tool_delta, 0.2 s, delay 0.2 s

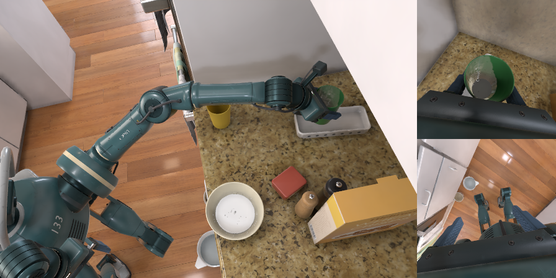R -369 673 36, 0 100 0, -58 0 -82, 110. L 244 681 450, 73 65 22, 30 -1 -95, 69. Camera 797, -11 88 47, 99 13 0

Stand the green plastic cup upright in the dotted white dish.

R500500500500500500500 L499495517504500497497
